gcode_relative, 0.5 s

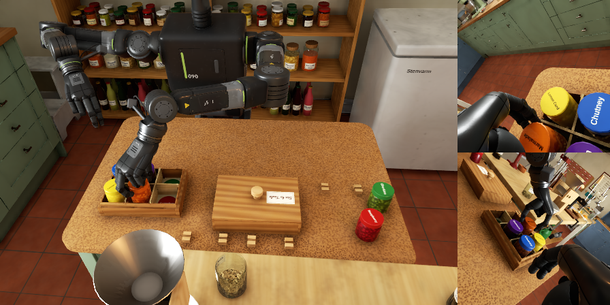R 400 -283 993, 17 12 -98, 81 55 21, 63, tips 15 8 125, 24 85 126, 7 86 126, -10 40 66, -22 39 60. L 612 -97 941, 0 0 -100, -80 60 0, 45, tips 15 -16 124, 24 -75 125, 5 -76 125, -10 -43 56, -22 -42 51. Base. Camera 1209 225 1590, -75 -10 -66, -11 99 -3

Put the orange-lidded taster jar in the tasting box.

T2 G91 G1 X0.2 Y0.3 Z-9.0 A0.0 B0.0 C0.0 S30.4
